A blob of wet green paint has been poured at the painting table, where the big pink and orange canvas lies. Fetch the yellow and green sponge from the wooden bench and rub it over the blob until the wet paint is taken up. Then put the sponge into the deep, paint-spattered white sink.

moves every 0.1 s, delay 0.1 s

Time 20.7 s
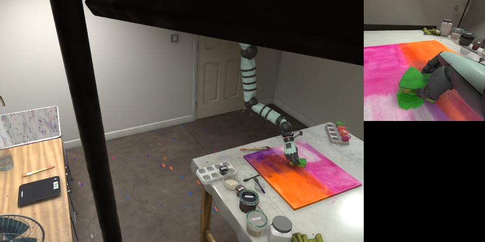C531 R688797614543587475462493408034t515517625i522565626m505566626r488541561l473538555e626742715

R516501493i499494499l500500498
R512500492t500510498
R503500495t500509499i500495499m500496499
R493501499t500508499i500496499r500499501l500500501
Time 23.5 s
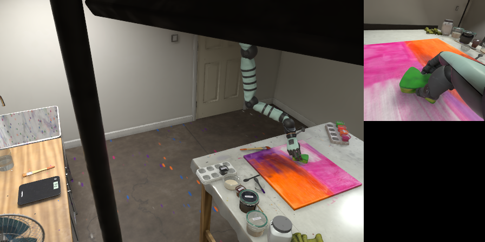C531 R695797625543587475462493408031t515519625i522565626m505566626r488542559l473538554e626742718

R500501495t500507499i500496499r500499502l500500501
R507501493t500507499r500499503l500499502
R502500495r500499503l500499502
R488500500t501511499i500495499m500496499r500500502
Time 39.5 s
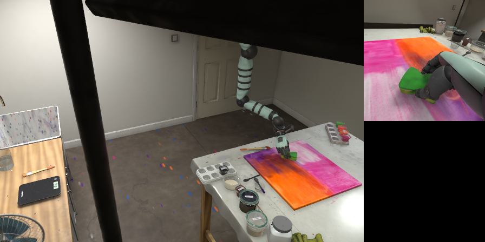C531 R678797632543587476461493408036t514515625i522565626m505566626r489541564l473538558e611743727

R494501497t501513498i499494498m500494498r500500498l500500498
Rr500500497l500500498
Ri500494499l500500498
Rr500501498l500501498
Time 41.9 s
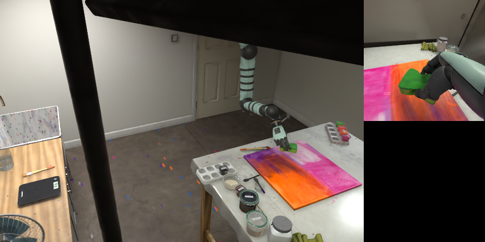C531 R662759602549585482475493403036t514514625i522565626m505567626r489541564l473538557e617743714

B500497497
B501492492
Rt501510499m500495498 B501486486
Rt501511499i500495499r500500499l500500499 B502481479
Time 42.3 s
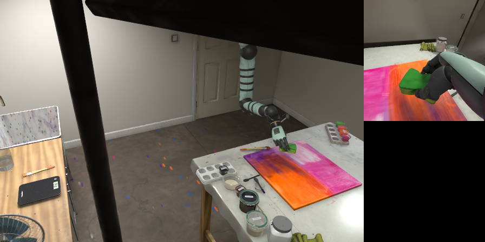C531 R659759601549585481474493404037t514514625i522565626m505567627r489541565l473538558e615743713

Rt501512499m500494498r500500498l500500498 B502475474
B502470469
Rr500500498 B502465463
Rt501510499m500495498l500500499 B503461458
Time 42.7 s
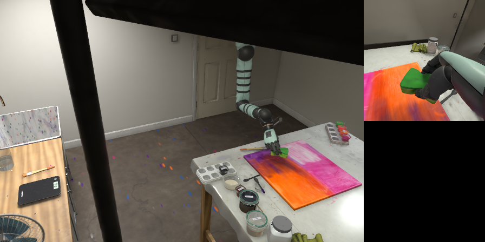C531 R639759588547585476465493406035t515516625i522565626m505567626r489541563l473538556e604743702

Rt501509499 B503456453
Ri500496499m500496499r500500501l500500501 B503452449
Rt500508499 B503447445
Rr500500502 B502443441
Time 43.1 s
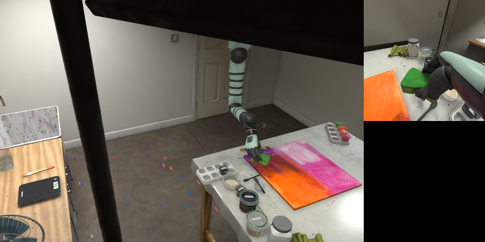C531 R609759573543585471454493412036t515515625i522565626m505567626r489541562l473538556e590743693

Rl500500501 B502440437
B503438434
Rt501510499m500495498 B503436431
Ri500495499 B502433429
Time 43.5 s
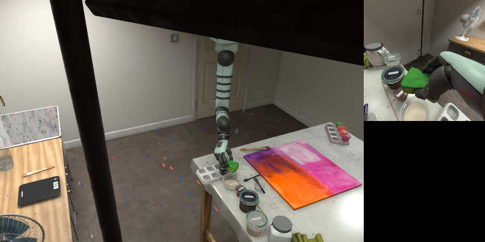C531 R560759559537585463437493422037t514514625i522566626m505567627r489541564l473538558e565743679

Rt501511499r500500499l500500499 B502431427
B503429426
Rm500495498 B503428425
Rr500500499l500500499 B502428425
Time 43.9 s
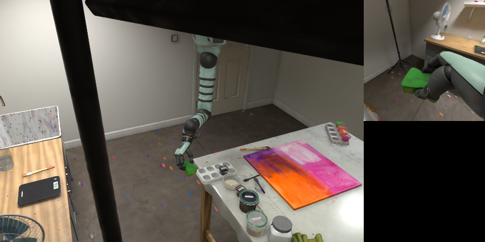C531 R500759554528585456422493438036t514515625i522565626m505567626r489541563l473538557e533743670

Rt501510499 B502428424
Rt501509499 B502429424
Ri500496499m500496499r500500501l500500501 B502430425
B502431427
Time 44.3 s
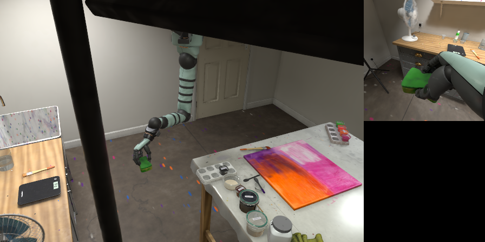C531 R439759563516585450409493459036t514515625i522565626m505567626r489541562l473538556e498743669

Rt501510499 B503432429
Ri500495498m500495498 B503434431
B502437434
Rt501511499r500500499 B502440436
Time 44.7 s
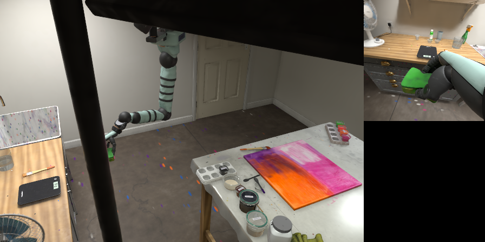C531 R385759586505585448402493480036t514515625i522565626m505567627r489541563l473538557e465743675

Rt501514499i499494499m500494498l500500499 B503443439
Rt501517497i499492498m500492497r500500497l500500498 B503447444
Rt501516498 B503451448
Rt501512498i500494498m500494498r500500497l500500498 B503455452
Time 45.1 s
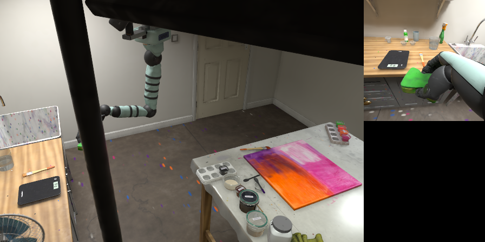C531 R343759614495585448400493499033t514517625i522564626m505566626r489541562l473538556e440743686

Rt501509499i500496499m500495499r500501498l500501498 B502459457
Rt501508499m500496499r500501499 B502464462
Rt501507499i500497499r500500501l500500501 B502470468
Rt501507499m500496498r500499503 B502475473
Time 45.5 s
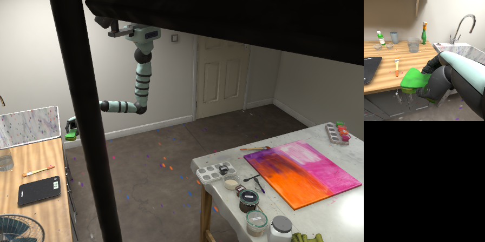C531 R318759639488585449401493512032t514518625i522564626m505566626r488541559l473539554e423743697

Rt501507499i500496499l500499502 B502480478
Rm500496499r500500503l500500502 B502485484
Rt501510499i500495499m500495498 B501490491
Rt501514499i499493499m500493498r500500499l500500499 B501496496
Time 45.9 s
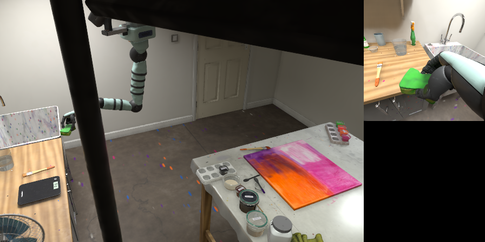C531 R306759652484585450402493519036t514515625i522565626m505567626r489541562l473538556e415743704

Rr500500497l500500498 B503498496
B509495490
Rt501510498i500495498m500495498r500501498l500501498 B517489482
Rt501509499i500496499l500501499 B525484475
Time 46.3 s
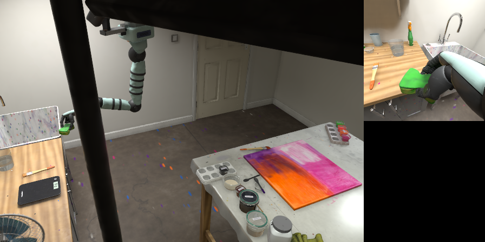C531 R302759655483585451403493521032t514518625i522564626m505566626r489541560l473538555e412743704

Rt501508499m500496499r500500501l500500501 B531479469
Rt501508499 B536476462
Rt501508499i500496499r500499502l500499502 B541472456
Rm500496498r500499502l500499502 B546469451
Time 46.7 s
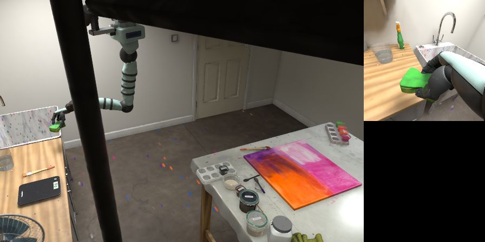C531 R282759664479585452405493530035t515516625i522565626m505567627r488541560l473539555e396743702

Rt500508499r500500502 B550466448
Rr500500502l500500502 B552464445
Rm500496499r500500502 B554462442
Rt501510499m500495499 B555461440
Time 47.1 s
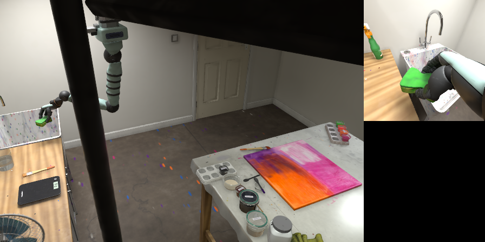C531 R251759683471585456411493545036t514515625i522565626m505567626r489541563l473538557e370743702

Rt501511499i500495499m500494498r500500499l500500499 B556461440
Rm500494498 B555462441
B554463443
Rt501510499 B551465445
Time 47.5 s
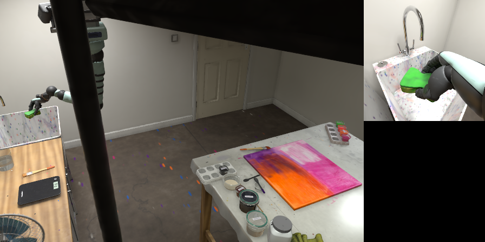C531 R219759711464585462421493561036t514515625i522565626m505567626r489540563l473538557e339743708

Rt501509500m500495499 B548467448
Ri500496499 B544470453
Rt501508499m500496498r500500501 B540473458
Rm500496498l500500501 B535477464
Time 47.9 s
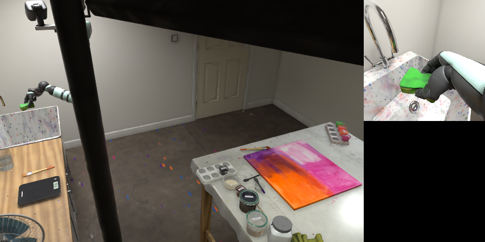C531 R196759740458585469432493573036t514515625i522565626m505567627r489540563l473538557e314743718

B528481470
Rt501510499r500500501 B522486477
Rt501513499i499494498m500494498 B515491484
Rt501516498i499492498m500492497r500500497l500500498 B508496492
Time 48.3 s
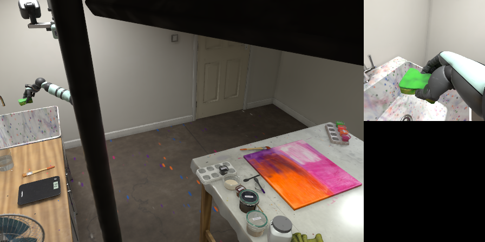C531 R184759759455585473439493579037t514514625i522566626m505567626r489540564l473538558e300743726

Rt501516498r500500497 B506498498
Rt501514498i499494498m500493498r500500497l500500498 B515496499
Rt501511499i500495499m500495499r500501497l500500498 B530491498
Rt501509499i500496499m500496499r500501498l500501498 B543487496
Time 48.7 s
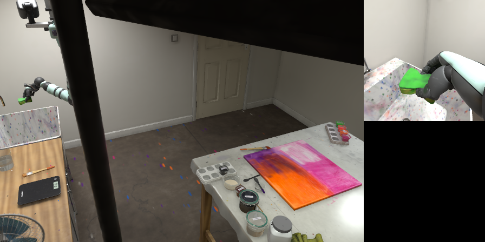C531 R181759763455585474441493580032t514518625i522564626m505565626r489540561l473538556e296743727

Rt501508499i500497499r500501500l500501499 B548486496
Rt501508499r500500502l500500501 B546487496
Rt501507499m500496498r500499503l500500502 B538489497
Rr500499503l500499502 B524493498
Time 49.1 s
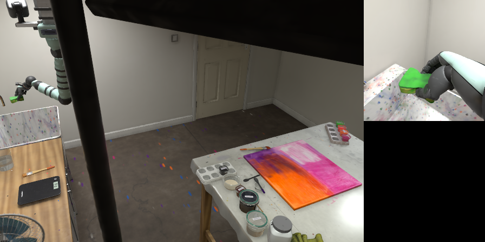C531 R161759768454585474442493581034t514516625i522565626m505566626r488541560l473539554e276743732

Rl500500502
Rt501510499
Rt501513499i499494499m500494499r500500499l500500499
Rt501515498i499493498m500493498r500501497l500500498
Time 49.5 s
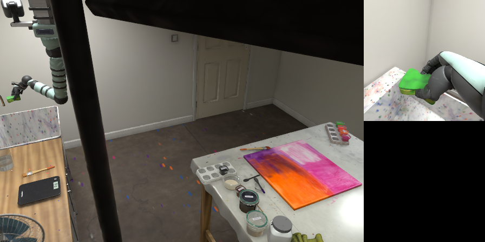C531 R155759770455585474442493581036t514515625i522565626m505567626r489541563l473538557e269743733

Rr500500497
Rt501511499i500495499m500494498r500501497l500501498
Rt501509499m500495498r500500499
Rt501508499i500496499m500496498r500500501
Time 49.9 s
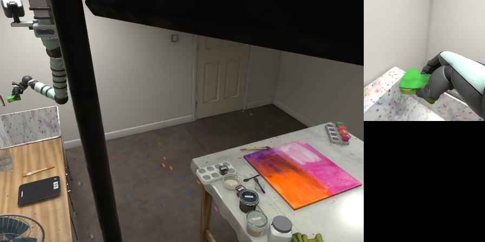C531 R155759770454585475442493581032t514517625i522564626m505566626r488541560l473539555e270743733

Rt501508499i500496499m500496499l500499501
Rt501508499m500496499r500500502l500499502
R500501500t501508499r500500502l500499503
R500505500r500499503e500505500
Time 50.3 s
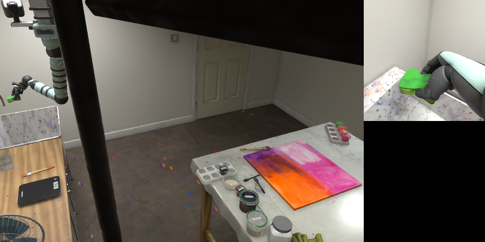C531 R155759770454585475442493581035t515516625i522565626m505567627r488541561l473538555e270743733

R500511500e500511500
R500517500l500500501e500517500
R500522500t501510499e501520500
R500525500t501511499i500495499m500495498r500500499l500500499e501521499
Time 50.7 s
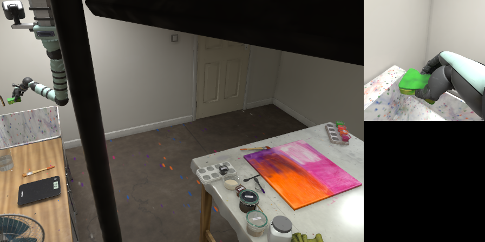C531 R155764770454585475442493581036t515515625i522565626m505567627r489540564l473538557e270747733

R500523500e501520500
R500520500e500520500
R500520500r500501499e500520500
R500521500t500510499e500520500
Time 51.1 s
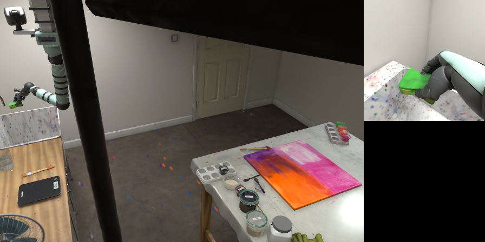C531 R155774770454585475442493581035t515516625i522565626m505566626r489540563l473538556e270756733

R500520500e500520500
R500518500t501509499e500520500
R500518500t501509499i500496499r500500501e500520500
R500519500l500500501e500520500
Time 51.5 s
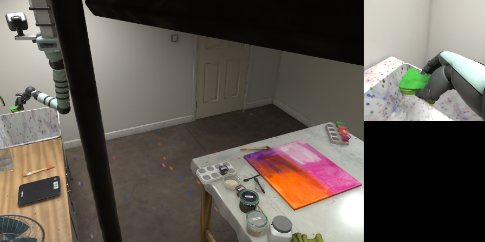C531 R155783770454585475442493581035t514516625i522565626m505566626r489541562l473538556e270765733

R500520500e500520500
R500518500e500520500
R500512500e499518501
R500505500e499510501
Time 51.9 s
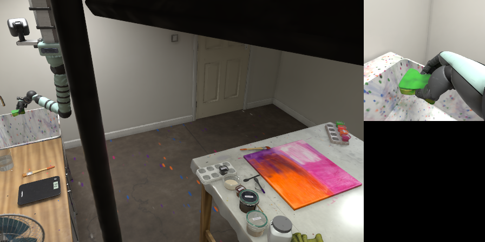C531 R155791770454585475442493581035t514515625i522565626m505566626r489541563l473538557e270774733

hold
Ri500495499
hold
hold
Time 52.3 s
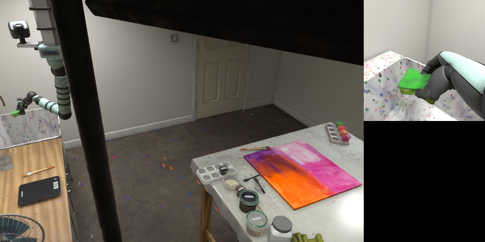C531 R155793770454585475442493581035t514515625i522565626m505566626r489541563l473538557e270777733

R501511498501501498500
R502524497502502496500
R503535496503502495500
R503541496505503494500
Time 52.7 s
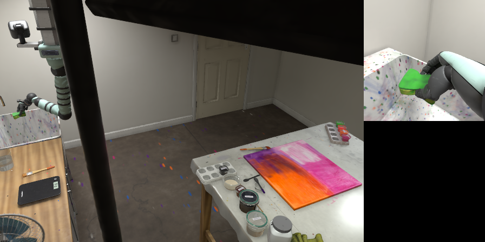C531 R155798770457587476443494582035t514515625i522565626m505566626r489541563l473538557e270777732

R504547494505504493500
R504550493505504492500r500499501
R504551494505504492500
R503551494505504493500m500496499
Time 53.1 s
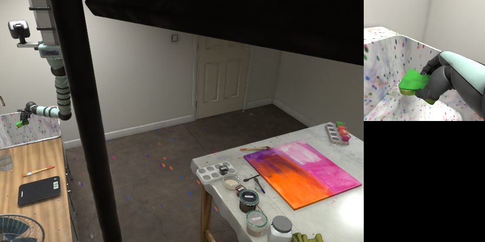C531 R157819768465592484446494584035t514515625i522565626m505566626r489541563l473538557e270777730

R504552494505503494500
R504551494504502495500
R504551494502501497500t501508499i500496499
R505551495
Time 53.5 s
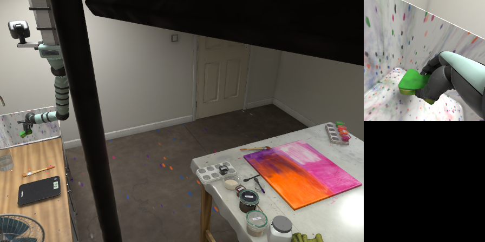C531 R159842765474596492449493586036t514515625i522565626m505567627r489540564l473538557e265776730

R506550495l500500501
R505549495t501512499i500494499m500494498
R503542495t501514498i499493498m500493497r500501498l500500498
R503534496t501515498r500500497
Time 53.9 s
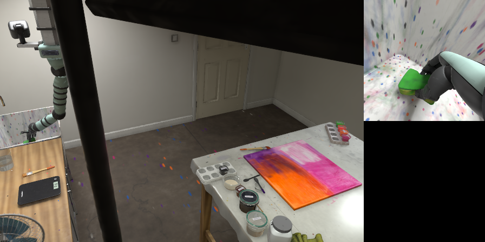C531 R161865763474596493450493586036t515515625i522566626m505567627r489540564l473538558e257774730

R503525498t501513499m500494498r500500497
R502516499t501511499i500495499r500501498l500501498
R501508499
Rt501509499i500496499m500495498
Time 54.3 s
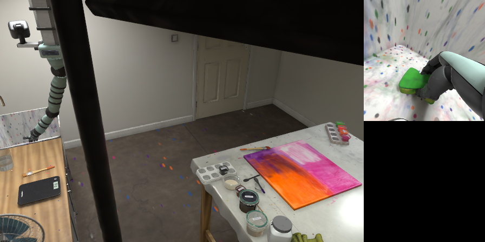C531 R162876762474596493449493586033t515517625i522564626m505566626r489541560l473538555e246771731

Rt500508499m500496499r500500501l500500501
Ri500496499r500499502
Rt500507499l500499502
Rt500503500i500503500m500502499r500499502l500499502
